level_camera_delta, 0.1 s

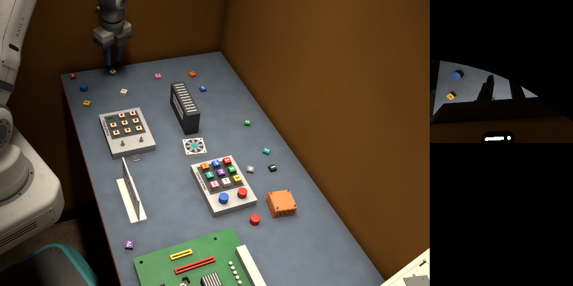R -231 816 1137, -6 100 5, 65 0 76, 30. Camera 880, 8 71 70, 99 -12 0

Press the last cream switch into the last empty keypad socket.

R500500504501499500500
